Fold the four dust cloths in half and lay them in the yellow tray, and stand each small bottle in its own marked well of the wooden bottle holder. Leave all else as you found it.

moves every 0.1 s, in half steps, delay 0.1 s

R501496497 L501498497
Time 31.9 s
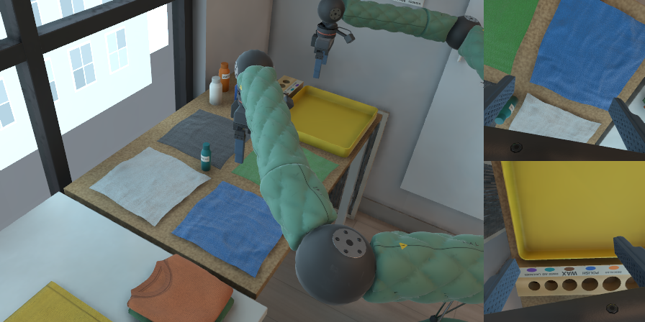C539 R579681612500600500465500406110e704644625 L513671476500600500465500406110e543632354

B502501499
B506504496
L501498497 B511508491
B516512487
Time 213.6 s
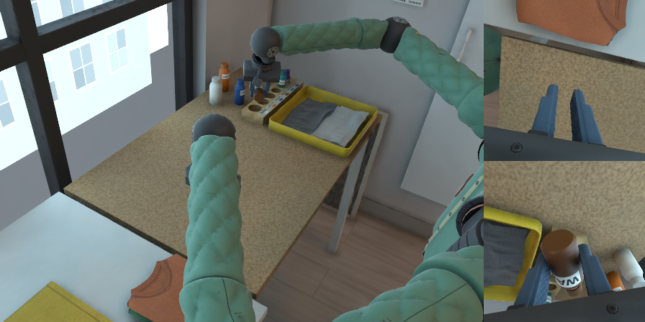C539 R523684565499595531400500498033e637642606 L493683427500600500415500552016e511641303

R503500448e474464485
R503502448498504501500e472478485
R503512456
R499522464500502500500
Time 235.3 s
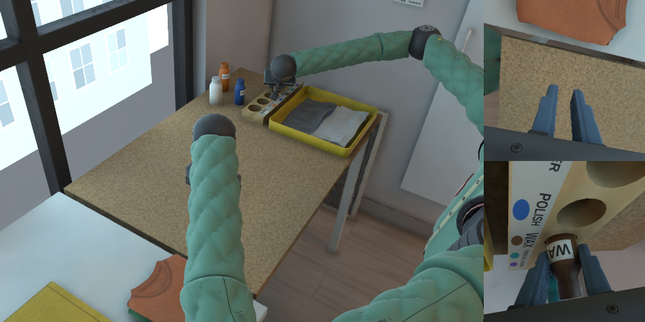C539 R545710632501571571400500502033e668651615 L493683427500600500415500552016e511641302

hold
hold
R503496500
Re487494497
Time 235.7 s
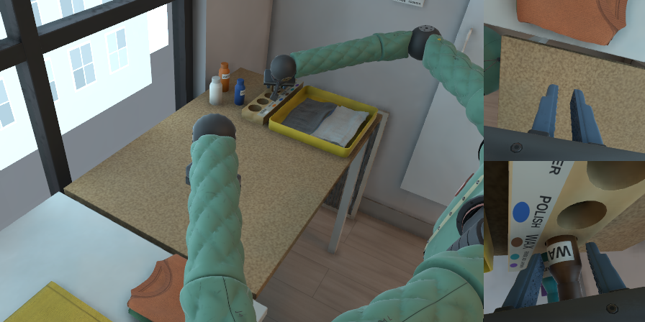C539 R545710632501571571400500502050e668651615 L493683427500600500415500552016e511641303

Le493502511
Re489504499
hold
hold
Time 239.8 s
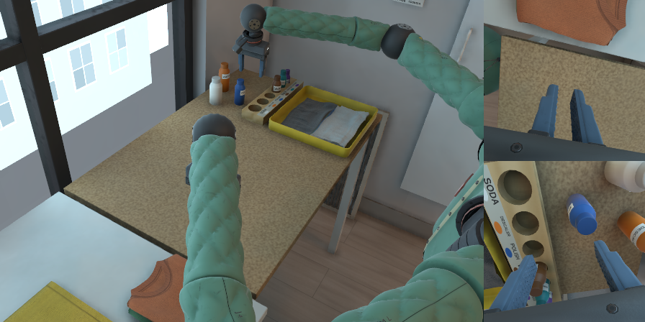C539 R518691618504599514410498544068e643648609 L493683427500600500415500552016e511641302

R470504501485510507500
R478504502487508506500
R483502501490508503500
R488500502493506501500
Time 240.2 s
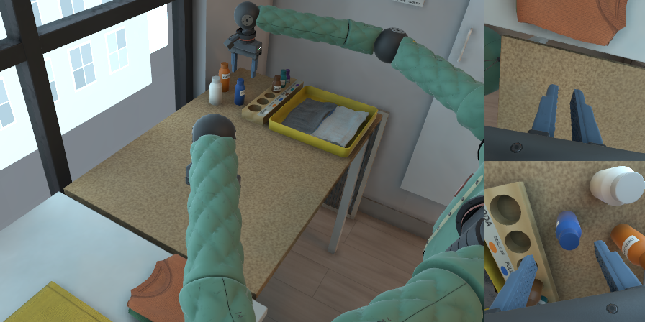C539 R512692618501600502414499551068e638651607 L493683427500600500415500552016e511641302

R494498502496502501500
hold
R503496500
hold
hold
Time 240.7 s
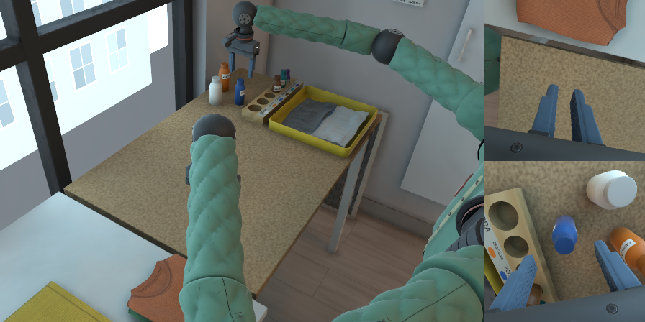C539 R510692619501600500415501552068e636652606 L493683427500600500415500552016e511641302

hold
R502500499
R502504499
R503512500e485506494
R503518500e488510495
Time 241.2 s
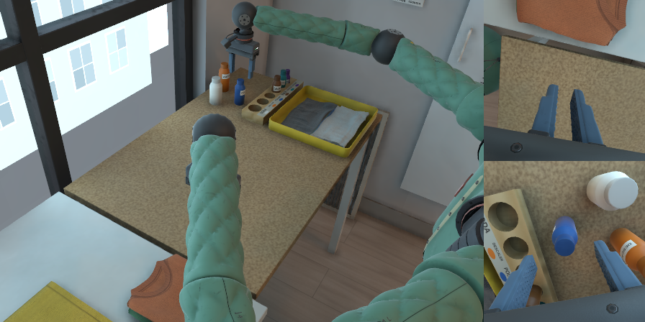C539 R510693618501600500415501552068e635652606 L493683427500600500415500552016e511641302

R503522500e489514496
R503526500
R503524500
R503526500
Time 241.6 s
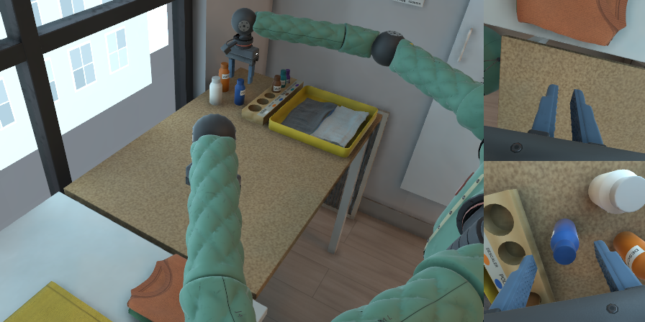C539 R510699618501600500415501552068e636654606 L493683427500600500415500552016e511640302

R503526500500500503500
R502526499
R504526499
R502524499
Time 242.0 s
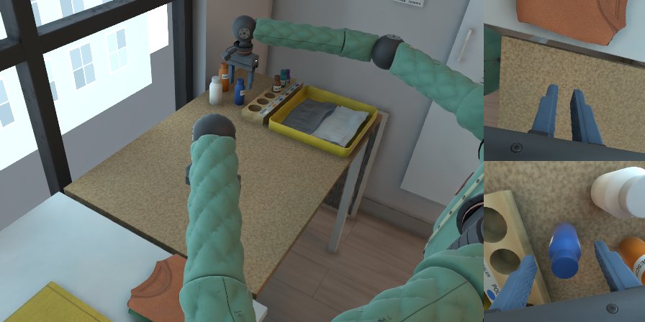C539 R510705618500600500415500552068e637657606 L493683427500600500415500552016e511640302

R502522499
R502518499
R503512500
R503506500
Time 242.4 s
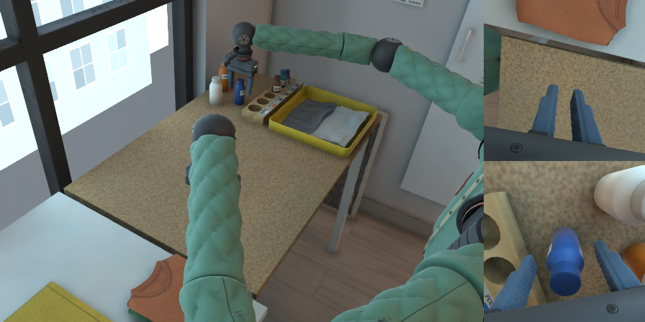C539 R510710618500600500415500552068e637660606 L493683427500600500415500552016e511640302

R503502500
hold
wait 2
R503496500500500500496
hold
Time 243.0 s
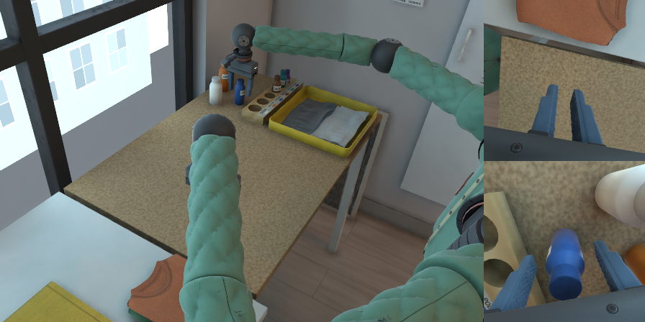C539 R510711618500600500415500552068e637661606 L493683427500600500415500552016e511640302

R503496500
R503496500500500500496
hold
R503498500500500500496
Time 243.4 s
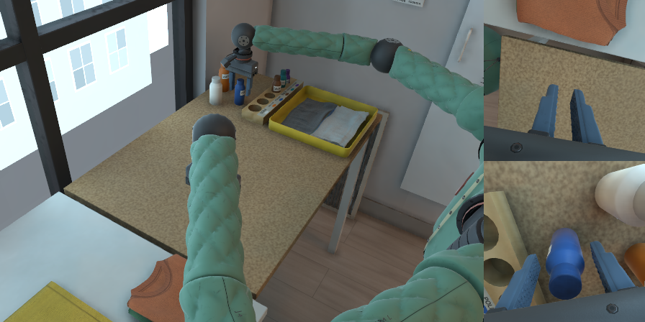C539 R510711618500600500415500552060e637660606 L493683427500600500415500552016e511640302

hold
R503498500500500500496
hold
R503496500500500500496
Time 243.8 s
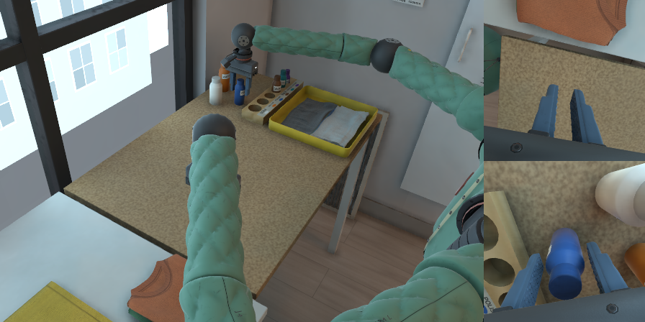C539 R510711618500600500415500552052e637660606 L493683427500600500415500552016e511640302

hold
R503496500500500500496
hold
R502498499501500502496
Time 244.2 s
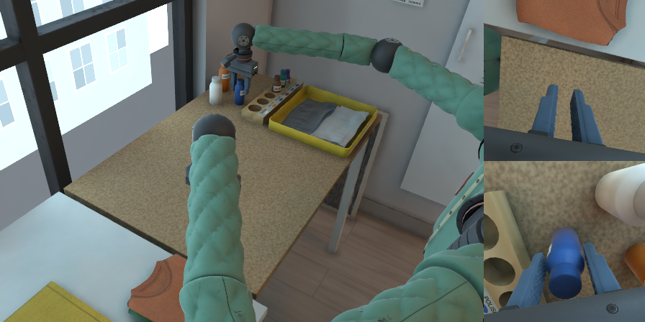C539 R510711618500600500415500552044e637660606 L493683427500600500415500552016e511640302

hold
R503498500500500500496
hold
R503498500500500500496
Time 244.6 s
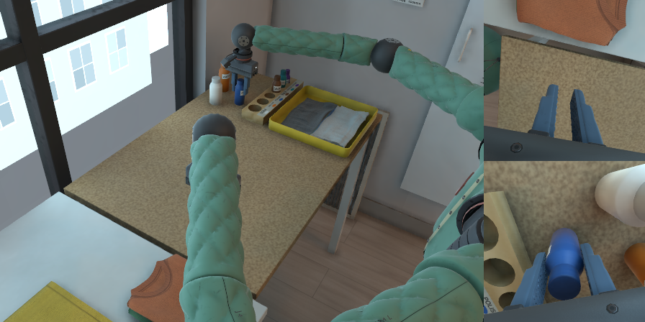C539 R510711618500600500415500552038e637660606 L493683427500600500415500552016e511640302

R503496500
R503494500
R503490500
R503484500
R503480500
R503474500
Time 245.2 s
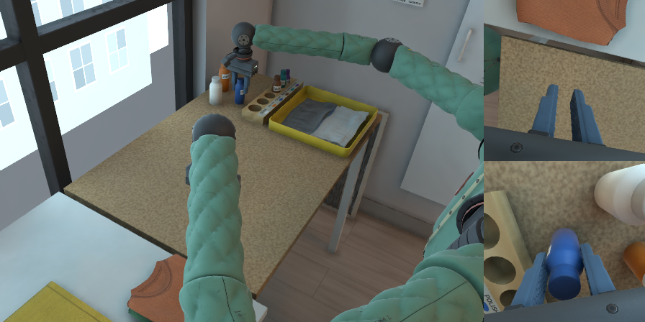C539 R510710618500600500415500552038e637660606 L493683427500600500415500552016e511640302

R503466500
R502462499
R503460500
R506462501
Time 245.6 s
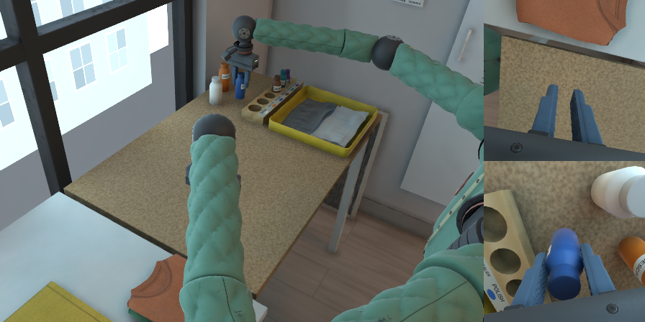C539 R510704618500600500415500552038e637658606 L493683427500600500415500552016e511640302

R510466500
R518476500
R527484501e508492504
R534494500e515500506
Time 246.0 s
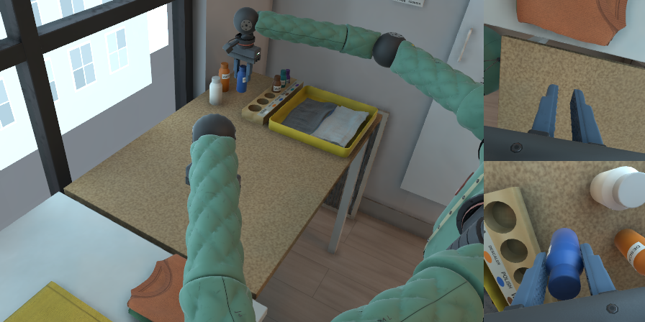C539 R512697618500600500415500552038e638655607 L493683427500600500415500552016e511640302

R538496502e519504507
R541498502
R540498501
R538498502
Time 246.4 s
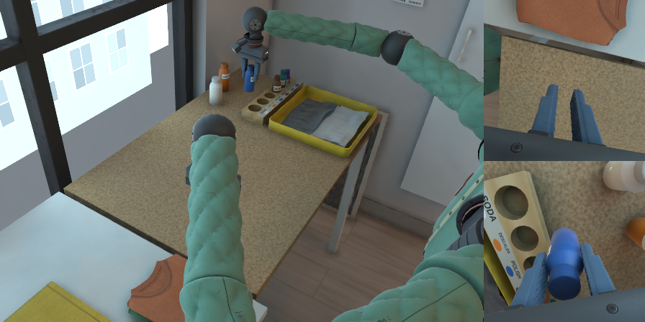C539 R519697619500600500415500552038e646654610 L493683427500600500415500552016e511640302

R538498502
R540498501
R540500501
R537500501
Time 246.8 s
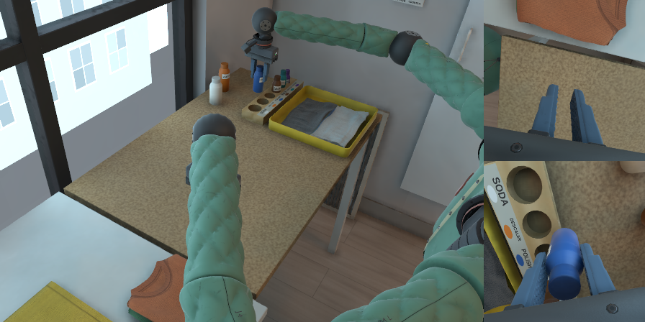C539 R528697619500600500415499552038e654655612 L493683427500600500415500552016e511640302

R534498500
R528498500
R523498499
R516498500
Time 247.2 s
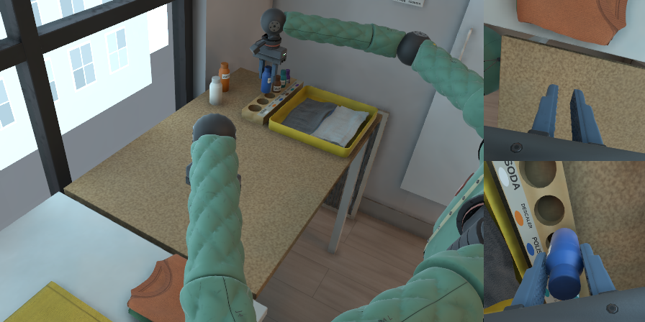C539 R535697619500600500415500552038e661656613 L493683427500600500415500552016e511640302

R508496501
R504496499
hold
hold
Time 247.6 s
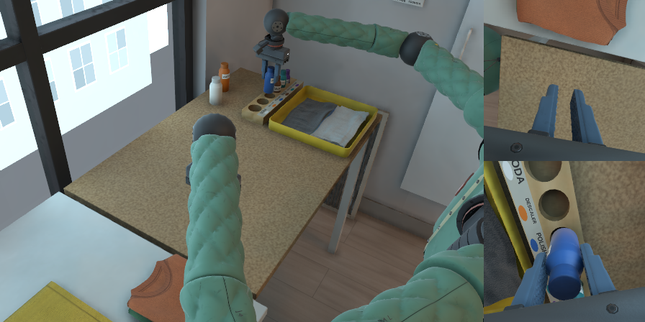C539 R537697619500600500415500552038e663656614 L493683427500600500415500552016e511640302

hold
hold
hold
R500496497
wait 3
R506500501
R507502502
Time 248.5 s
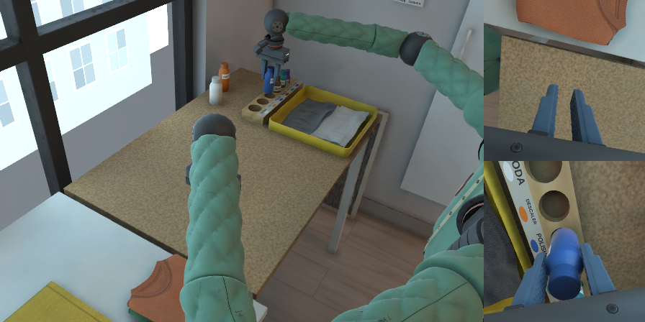C539 R537697619500600500415500552038e663656614 L493683427500600500415500552016e511640302

R507504502
R506504501
R507502502
R507502502
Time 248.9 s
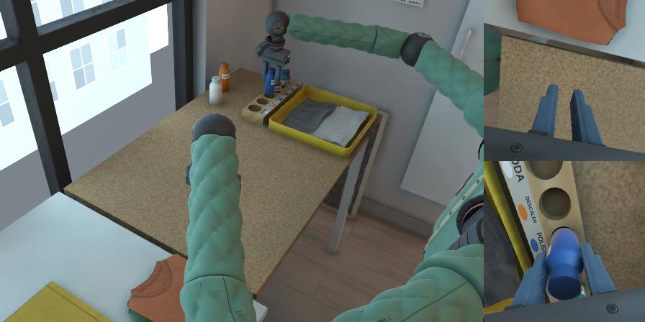C539 R538699620500600500415500552038e664657614 L493683427500600500415500552016e511640302

R507502502
R506504501
hold
R503498500
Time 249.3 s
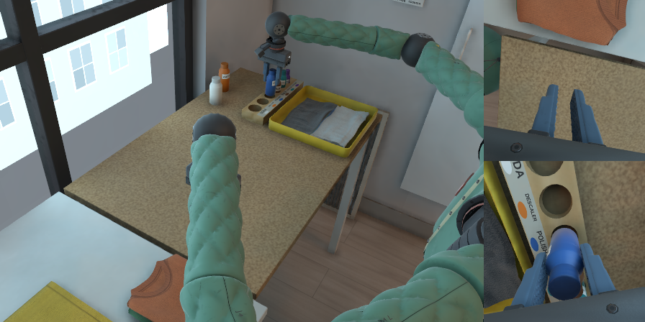C539 R538700620500600500415500552038e665657614 L493683427500600500415500552016e511640302

hold
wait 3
R502498499
R502500499
R502504499
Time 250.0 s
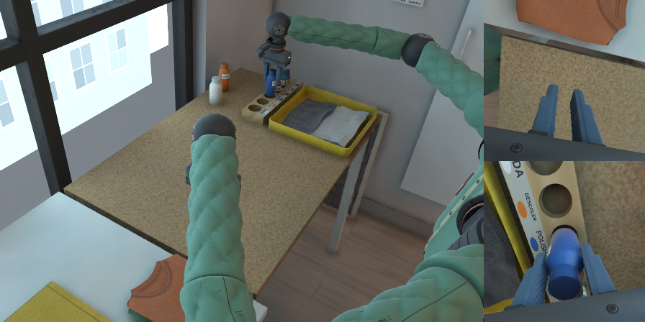C539 R538701620500600500415500552038e665658614 L493683427500600500415500552016e511640302

R502504499
R502504499
R502502499e487500497
R502502499e487498497
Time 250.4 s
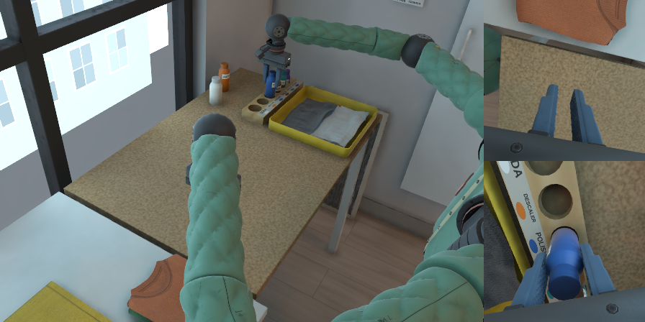C539 R538702620500600500415500552038e665658614 L493683427500600500415500552016e511640302

R502504499
R503508500
R502506499
R502506499
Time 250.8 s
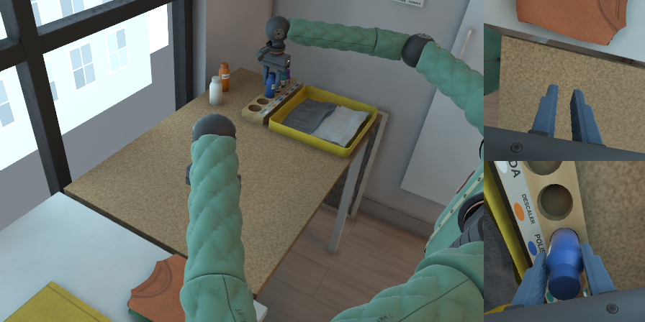C539 R538704620500600500415500552038e665658614 L493683427500600500415500552016e511639302

R502506499
R503506500
R502508499
R502508499
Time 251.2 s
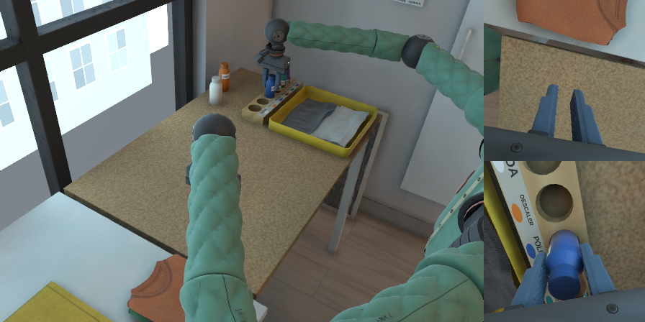C539 R538706620500600500415500552038e665659614 L493683427500600500415500552016e511639302

R502506499
R503504500
R502504499
R502502499
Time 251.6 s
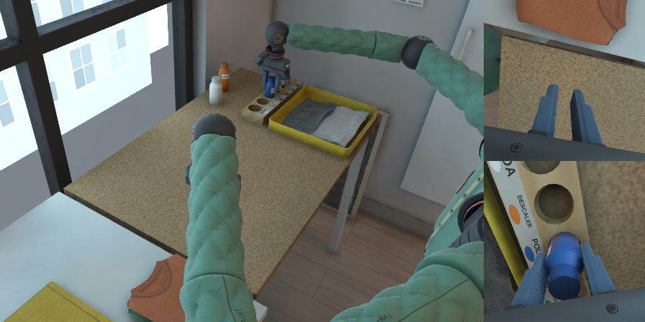C539 R538708620500600500415500552038e665660614 L493683427500600500415500552016e511639302

R502500499
hold
R502498499
hold
hold
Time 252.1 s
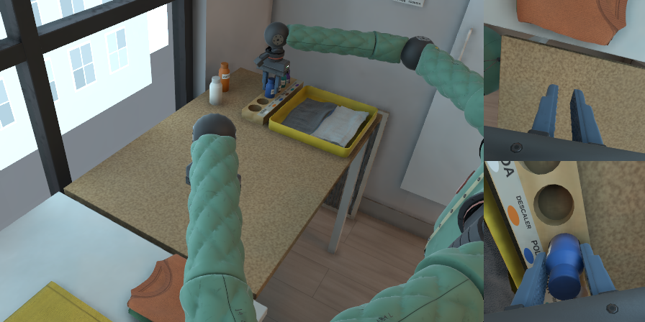C539 R538709620500600500415500552038e665660614 L493683427500600500415500552016e511639302

hold
R503498500500500500523
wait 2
R502498499
hold
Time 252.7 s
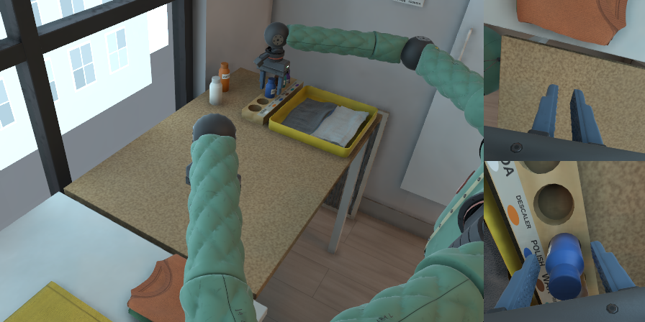C539 R538709620500600500415500552061e665660614 L493683427500600500415500552016e511639302

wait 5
R502494499
R502490499
R502482499
R503472500
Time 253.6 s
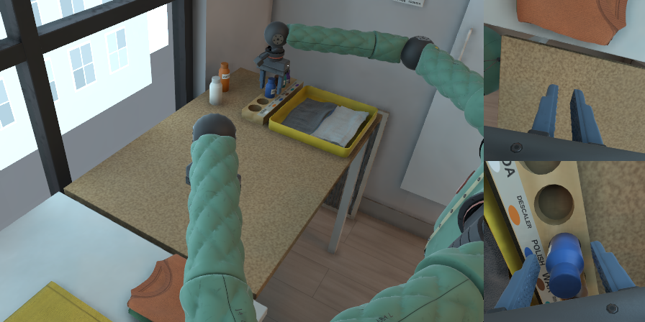C539 R538708620500600500415500552061e665660614 L493683427500600500415500552016e511639302

R503464500
R502464499
R502464499
R502462499
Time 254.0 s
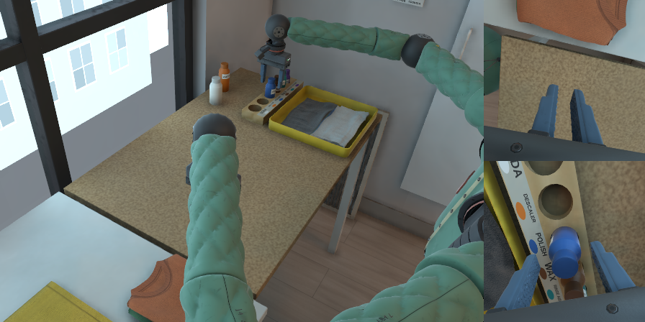C539 R538701620500600500415500552061e665658614 L493683427500600500415500552016e511639302

R502462499
R502464499
R502470499
R503478500
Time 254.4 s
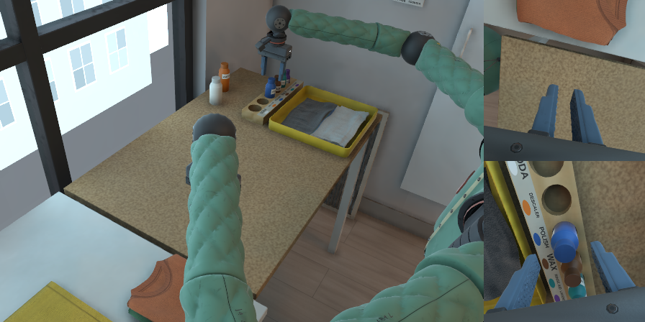C539 R538694620500600500415500552061e664656614 L493683427500600500415500552016e511639302

R503486500
hold
hold
hold
R499496498500500500514e485496497
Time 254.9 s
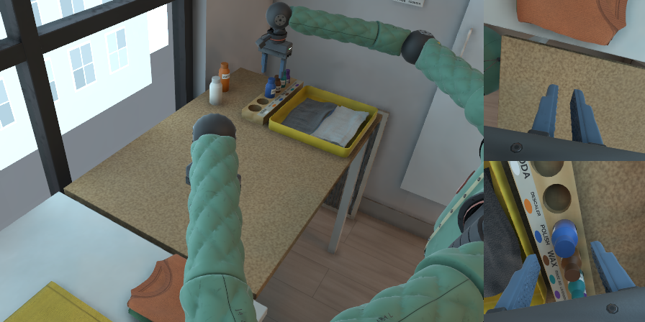C539 R538692620500600500415500552061e664655614 L493683427500600500415500552016e511639302

R494494499
R489492499
R482494497
R475490498
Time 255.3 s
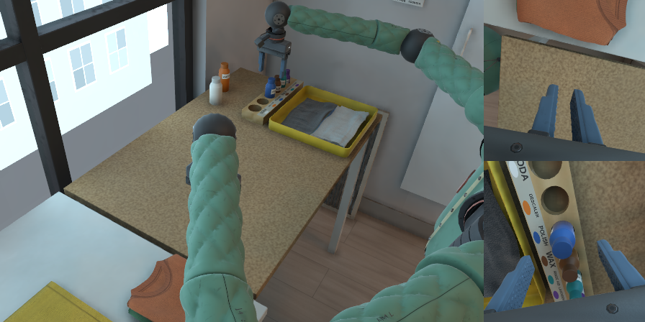C539 R537691620500600500415500552075e663654614 L493683427500600500415500552016e511639302

R469488497
R466488497
R463486497
R462486498500500500500
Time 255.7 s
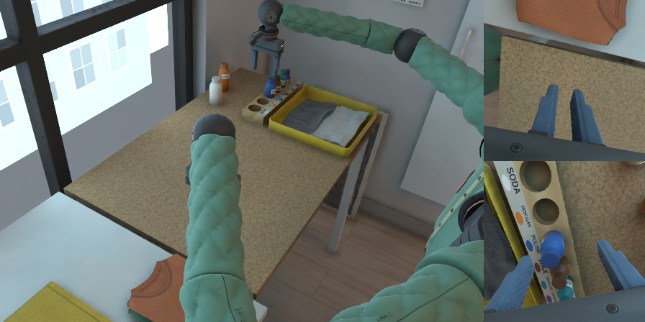C539 R530690620500600500415500552075e655653612 L493683427500600500415500552016e511639302

R461486496
R462488498
R462492498
R461496496e445496481 Le493502511
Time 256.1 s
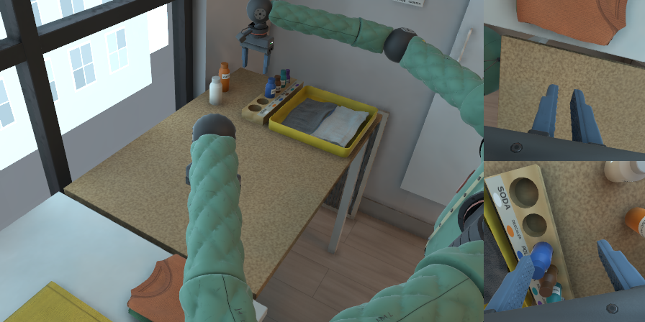C539 R521687619501600500415501552075e646652610 L493683427500600500415500552016e511639302

R461498496e447496479
R462498498e441500479
R462500498e442502478 Le493496511
R461500496
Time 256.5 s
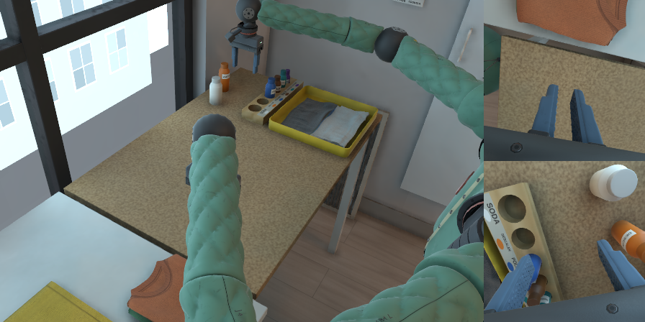C539 R512688619501600500415501552075e637651606 L493683427500600500415500552016e511639302

R462504498
R459498498
R459502498
R462502498
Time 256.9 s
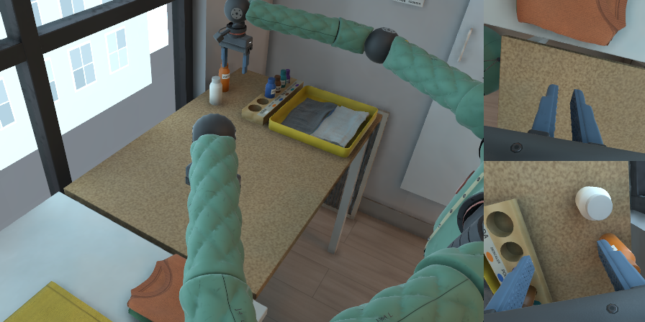C539 R502688618501600500415501552075e627650602 L493683427500600500415500552016e511639302

R462500498
R465498498
R467500498
R473500499
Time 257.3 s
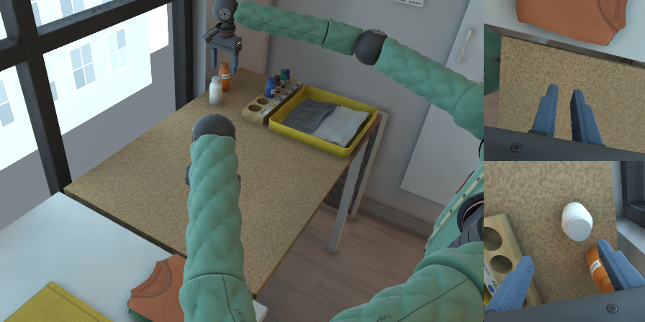C539 R493689618501600500415501552075e618650597 L493683427500600500415500552016e511639302

R480500498
R489498499
R496496501
R500496500
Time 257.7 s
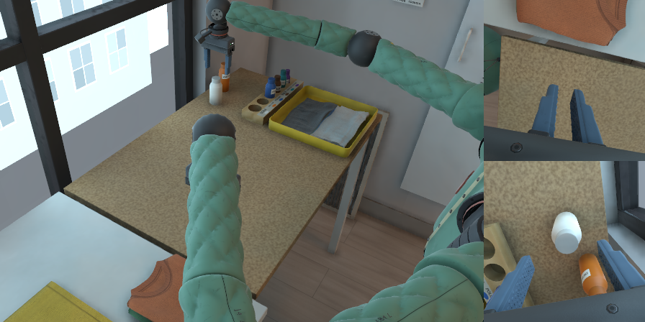C539 R488690617501600500415501552075e612650594 L493683427500600500415500552016e511639302

hold
hold
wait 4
R504500502
R504504502
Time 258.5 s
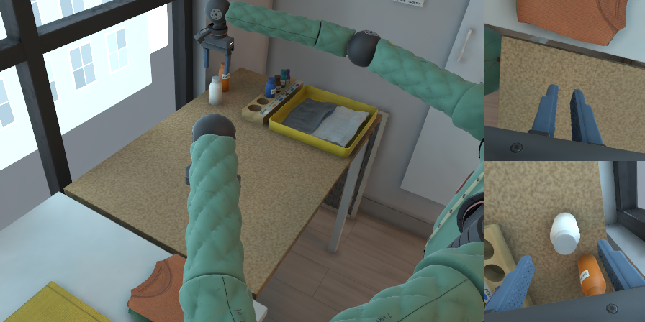C539 R488689617500600500415500552075e612650593 L493683427500600500415500552016e511639302

R504510499
R503514497
R503520500e483510488 Le493500511
R503524500
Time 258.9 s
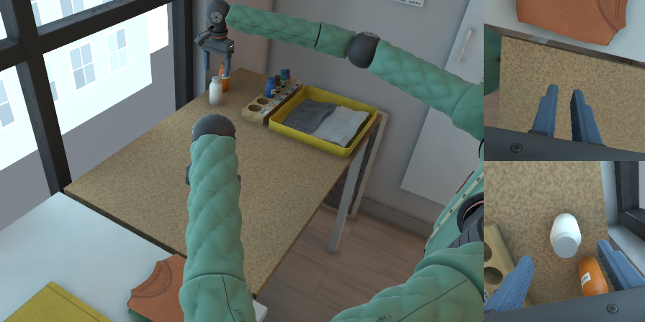C539 R488692617500600500415500552075e612651594 L493683427500600500415500552016e511639302

R503524500
R503526500
R504526502
R503524500
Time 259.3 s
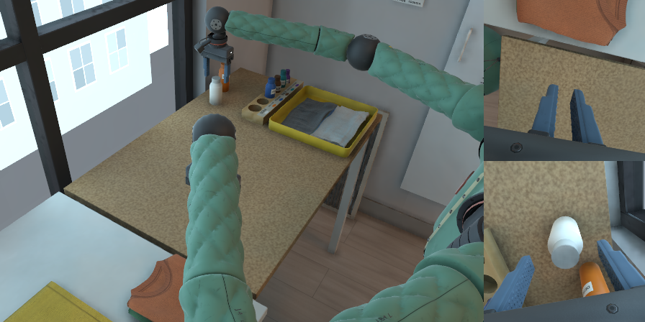C539 R488699617500600500415500552075e612653594 L493683427500600500415500552016e511638302

R503524500
R504526499
R504526499
R503524500
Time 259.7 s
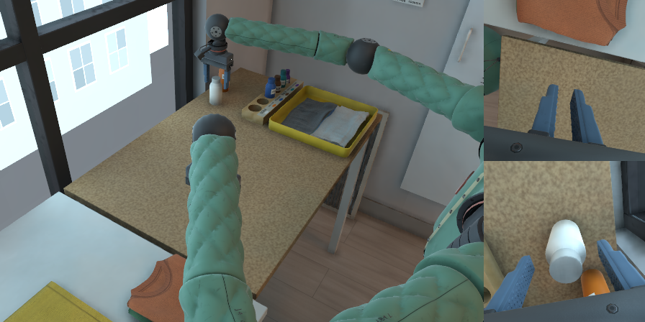C539 R488705617500600500415500552075e613656594 L493683427500600500415500552016e511638302

R503520500
R503516500
R503510500
R503506500
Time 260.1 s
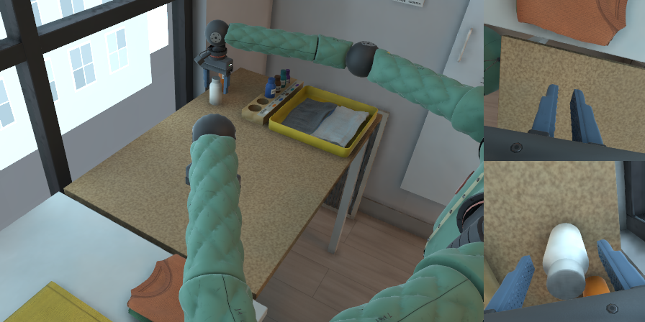C539 R488710617500600500415500552075e613659594 L493683427500600500415500552016e511638302

Re481502487
hold
hold
hold
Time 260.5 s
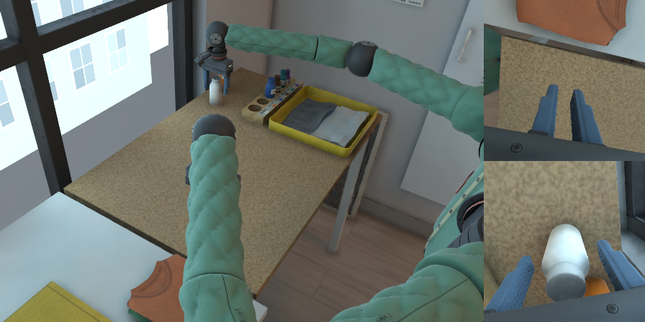C539 R488710617500600500415500552075e613659594 L493683427500600500415500552016e511638302

R503496500498500501496
hold
hold
R503498500500500500496
hold
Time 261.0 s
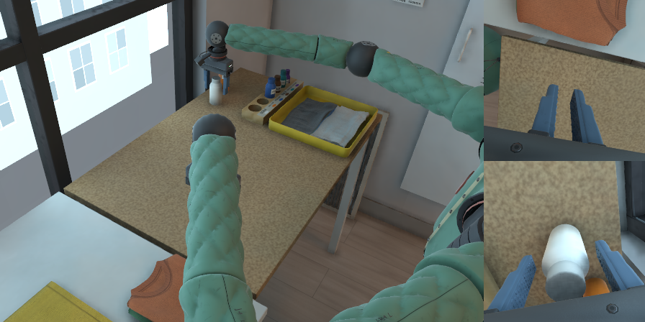C539 R488710617500600499415500552071e613659594 L493683427500600500415500552016e511638302

R503498500500500500496
hold
R503496500501500502496
hold
